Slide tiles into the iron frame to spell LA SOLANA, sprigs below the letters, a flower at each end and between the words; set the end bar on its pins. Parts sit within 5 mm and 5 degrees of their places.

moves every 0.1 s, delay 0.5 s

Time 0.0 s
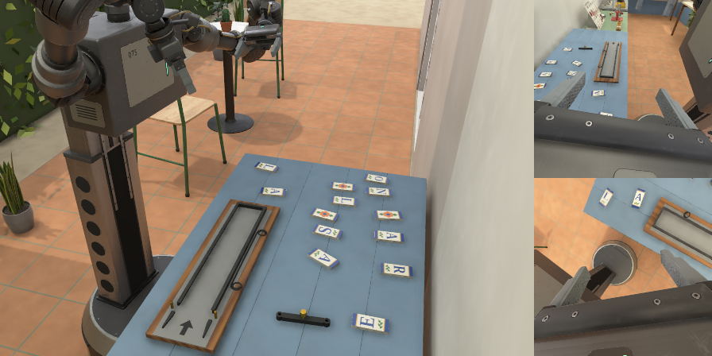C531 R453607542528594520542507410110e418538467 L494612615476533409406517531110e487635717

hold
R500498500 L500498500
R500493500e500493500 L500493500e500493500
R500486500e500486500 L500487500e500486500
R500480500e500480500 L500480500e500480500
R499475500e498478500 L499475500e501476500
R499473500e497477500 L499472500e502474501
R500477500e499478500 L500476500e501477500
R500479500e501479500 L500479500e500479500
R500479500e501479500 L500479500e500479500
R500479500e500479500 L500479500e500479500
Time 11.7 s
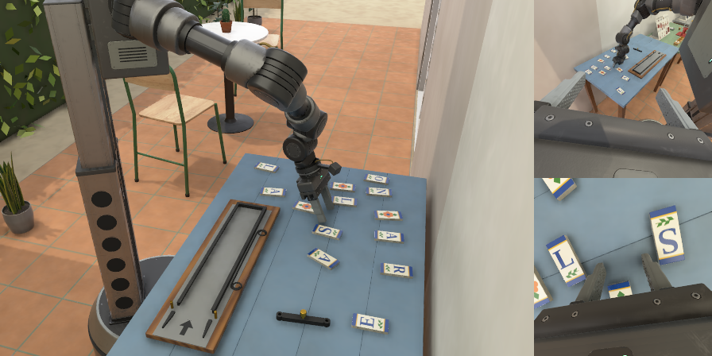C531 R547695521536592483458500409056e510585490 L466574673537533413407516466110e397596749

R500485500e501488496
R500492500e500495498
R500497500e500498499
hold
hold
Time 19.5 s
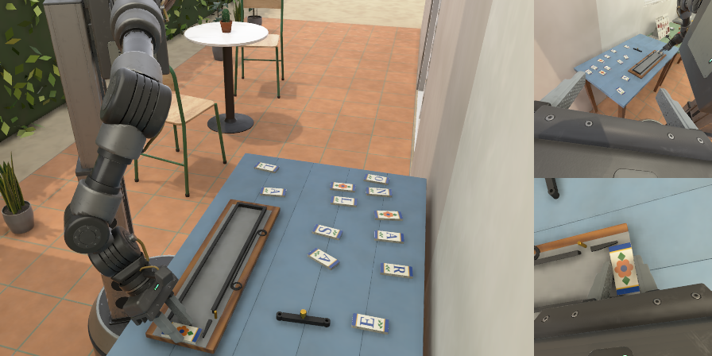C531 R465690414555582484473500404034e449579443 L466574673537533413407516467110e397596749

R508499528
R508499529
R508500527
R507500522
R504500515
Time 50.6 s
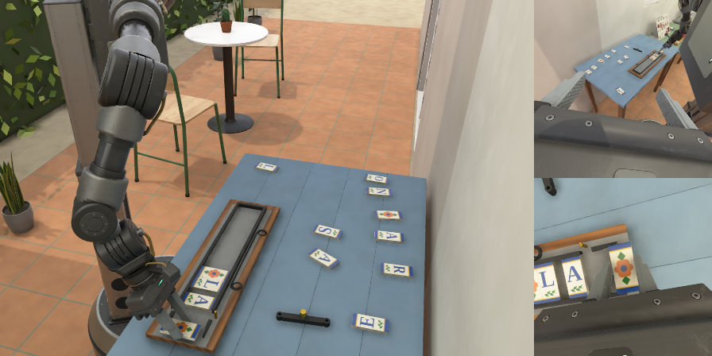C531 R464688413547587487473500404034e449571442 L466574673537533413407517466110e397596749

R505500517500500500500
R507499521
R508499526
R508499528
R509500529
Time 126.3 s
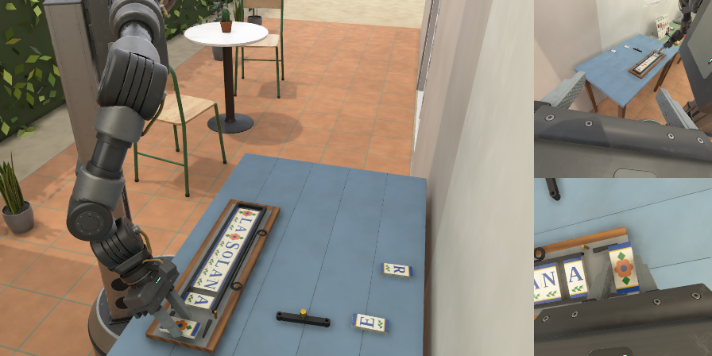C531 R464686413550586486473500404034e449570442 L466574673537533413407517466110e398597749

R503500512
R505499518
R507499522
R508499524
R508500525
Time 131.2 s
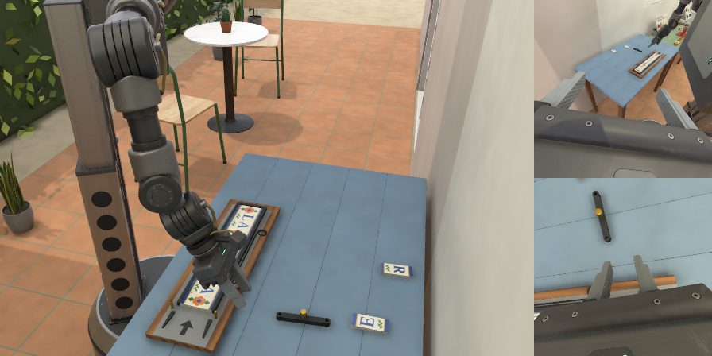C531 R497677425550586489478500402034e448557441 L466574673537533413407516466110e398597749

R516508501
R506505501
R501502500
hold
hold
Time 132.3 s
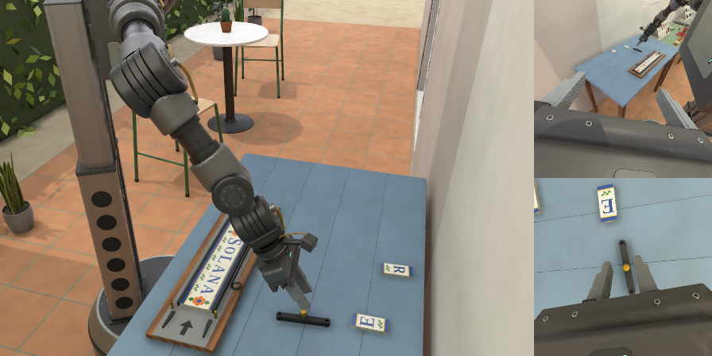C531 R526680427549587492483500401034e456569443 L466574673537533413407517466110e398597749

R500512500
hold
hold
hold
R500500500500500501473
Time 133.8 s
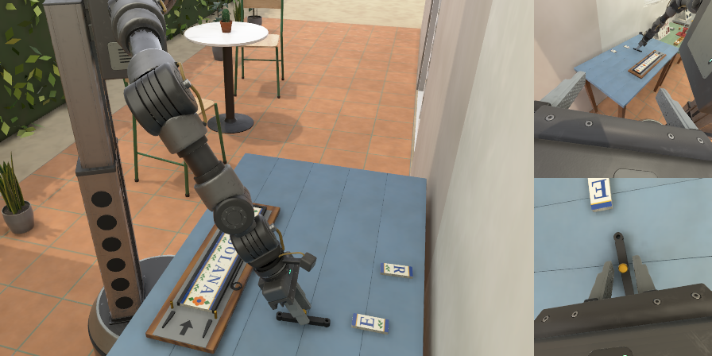C531 R526692427549587492483500401023e459579446 L466574673537533413407516466110e398597749

hold
R500494500
R499486500
R491476500
R481471501500501500500
R466471502500502500500
R454475502500502500500
R447482502500503500500
R446487502501503500500
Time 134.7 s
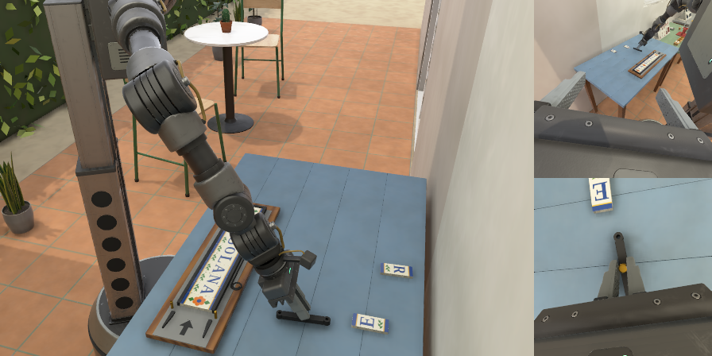C531 R526690427549587492483500401013e459576445 L466574673537533413407516466110e398597749

R445492502501503500500
R444495502500503500500
R444499502500503500500
R445502502500503500500
R451507502500503500500
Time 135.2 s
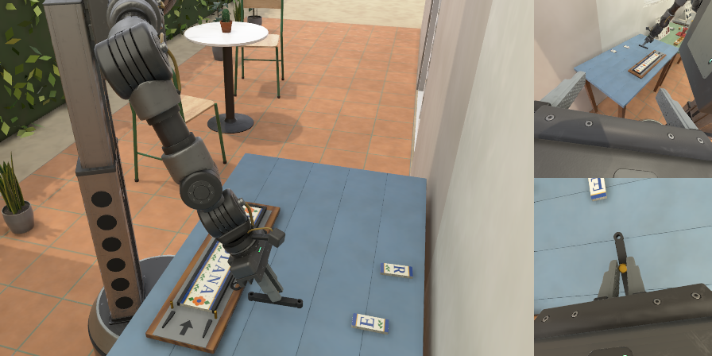C531 R509677427549587490480499402013e451559442 L466574673537533413407517467110e398597749

R458511502500502500500
R472514502
R486512500
R495508500
hold
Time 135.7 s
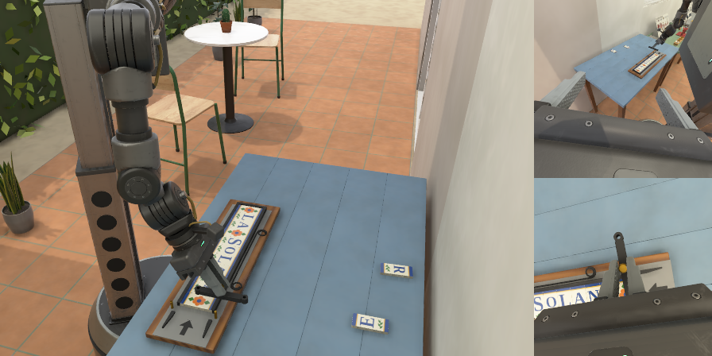C531 R481675428548587487475500403013e448552442 L466574673537533413407516466110e398597749

hold
hold
R500500500500500499500
R500501500500501497500
R500503500
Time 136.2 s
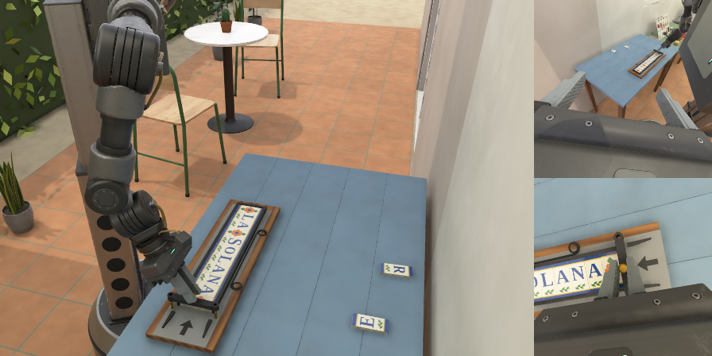C531 R468681428548587487473500404013e448560441 L466574673537533413407516466110e398597749

R500504500499500498500
R500505500
R500505500
R500506500
R500506500
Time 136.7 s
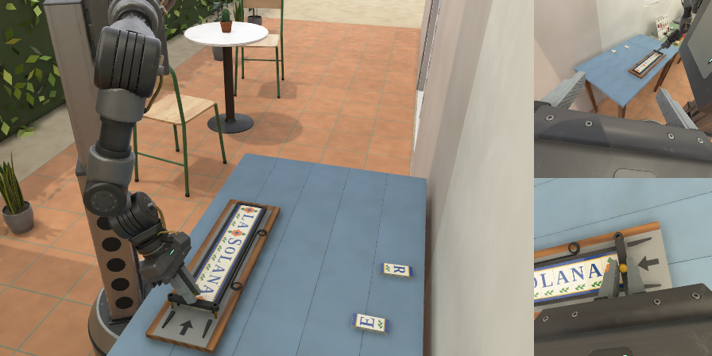C531 R468681428550586486472501404013e448561441 L466574673537533413407516466110e398597749

R500506500
R500505500
R500505501
R500505501
R500506500
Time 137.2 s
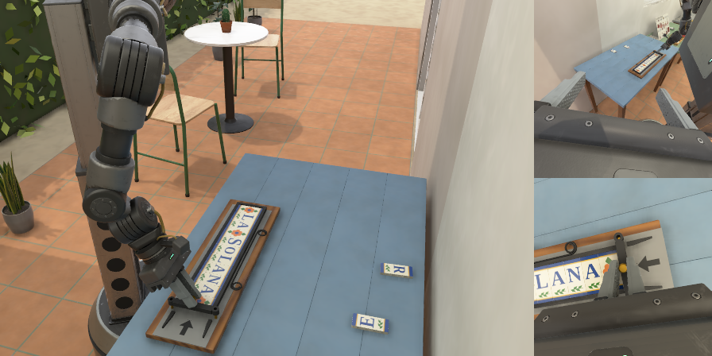C531 R468684428551585486473500404013e449565441 L466574673537533413407517466110e398597749

R500505500
R500504500
R500500500
hold
hold
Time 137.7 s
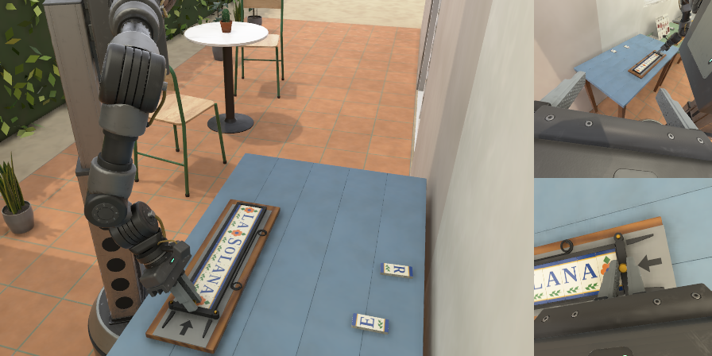C531 R468687428551585486473500404013e449568442 L466574673537533413407517466110e398597749

hold
hold
hold
R501500500
R501501500
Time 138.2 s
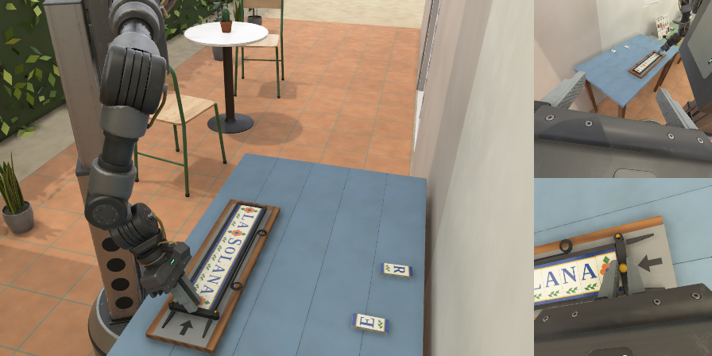C531 R468687428551585486473500404013e449568442 L466574673537533413407516466110e398597749

R501503500
R501504500
R501506500
R501507500
R501508500
R501501499500500500500
R501501499501500501500
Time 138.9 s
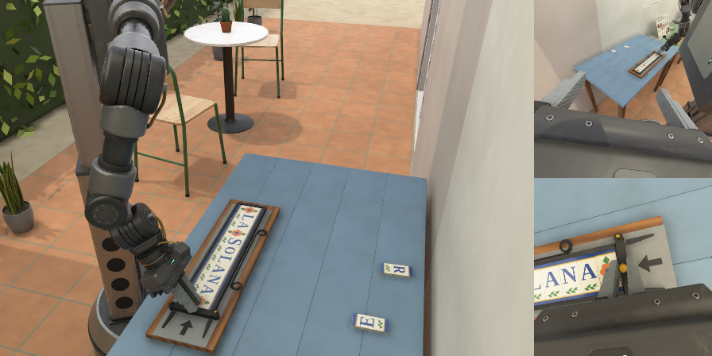C531 R468687428551585485473500404013e449568442 L466574674537533413407517466110e398597749

hold
hold
R501501500
hold
R501501500500500500527
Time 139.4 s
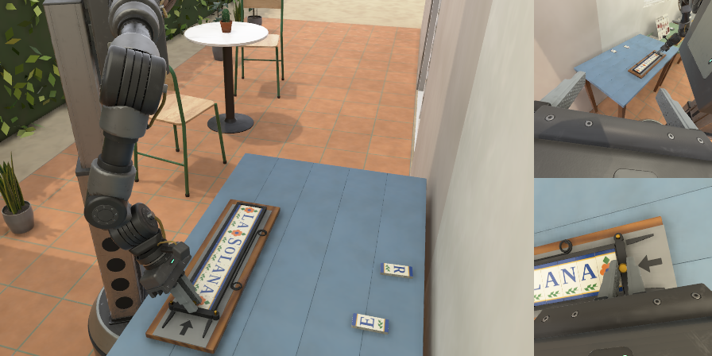C531 R468687428551585485473500404013e449569442 L466574674537533413407516466110e398597749

hold
R501501501
hold
hold
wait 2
R500501500
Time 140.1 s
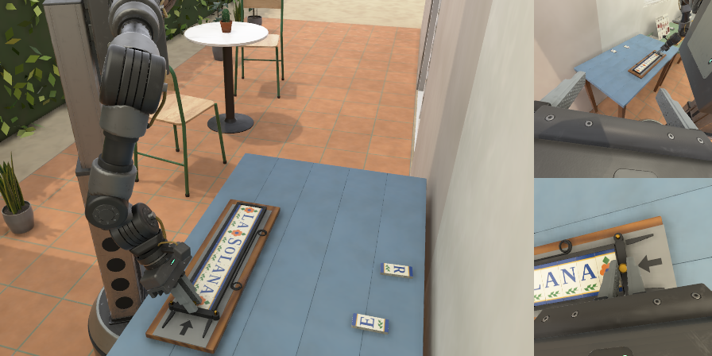C531 R468687428550585485473500404013e449568442 L466574673537533413407517466110e398597749

hold
hold
hold
R500494500
R500487500
R496474501
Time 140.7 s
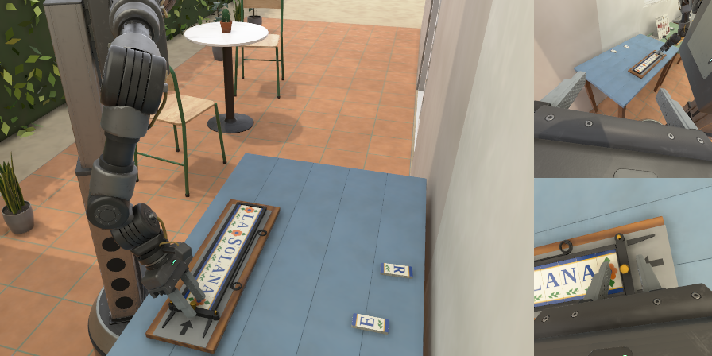C531 R469688428551585486473500404040e449569442 L466574673537533413407516466110e398597749

R490464503500500500520
R481456505
R472454509
R468457510
R470461509
R478469506
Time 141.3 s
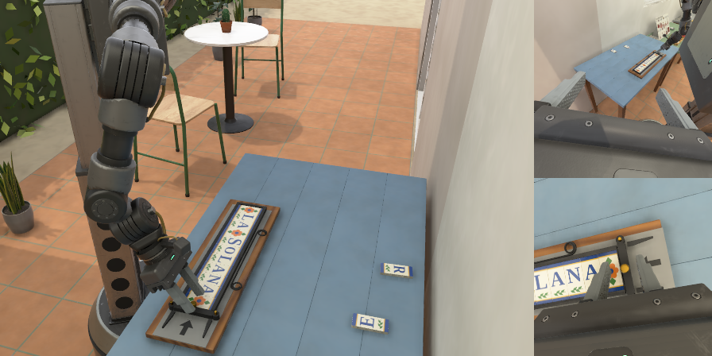C531 R468683428550585486472500404040e449563441 L466574673537533413407516466110e398597749

R487479504
R494488502
hold
hold
hold
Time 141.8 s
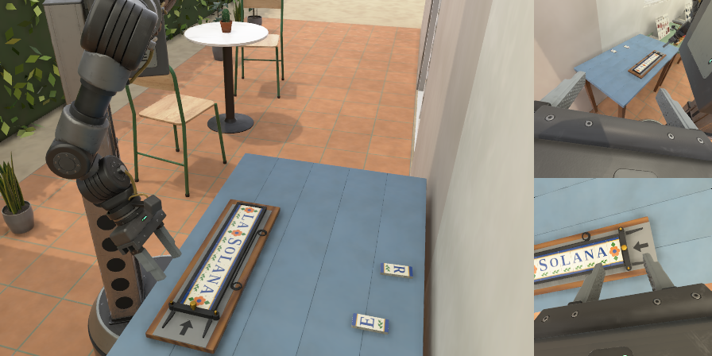C531 R455661432550585485472500404060e447547442 L466574673537533413407517466110e398597749

hold
hold
R499500499
hold
hold
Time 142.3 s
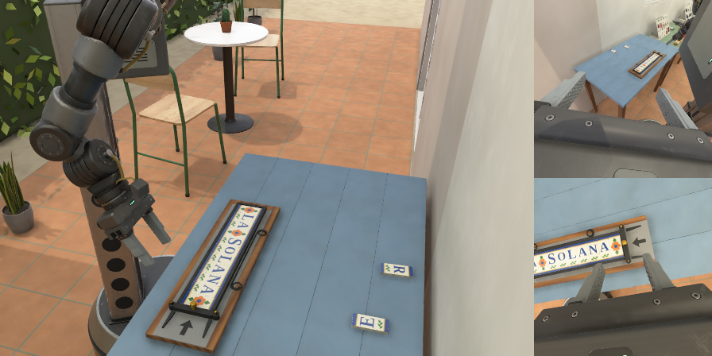C531 R452655433550585486472500404060e447543443 L466574673537533413407516466110e398597749

hold
hold
hold
hold
hold
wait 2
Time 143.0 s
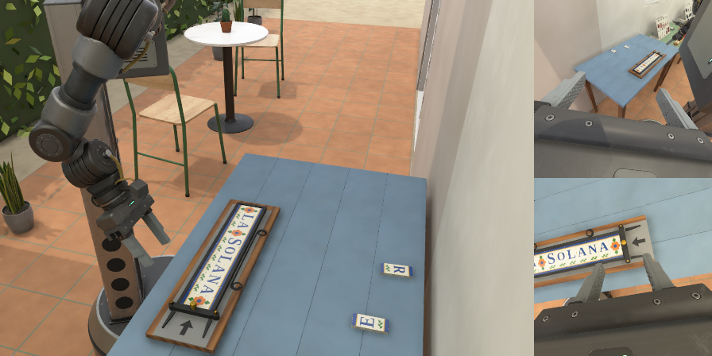C531 R452655433550585486472500404060e447544443 L466574673537533413407516466110e398597749

hold
hold
hold
hold
hold
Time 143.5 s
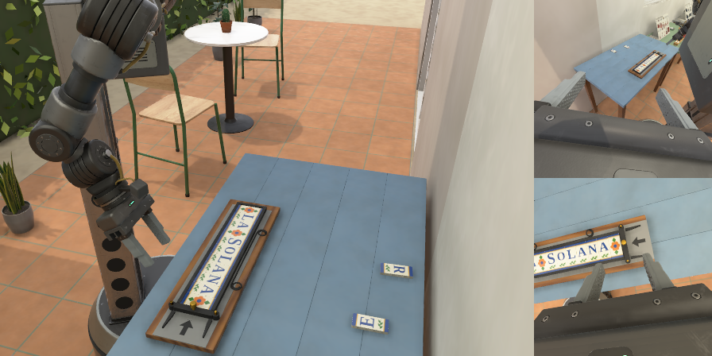C531 R452655433550585486472500404060e447544443 L466574673537533413407516466110e398597749

done
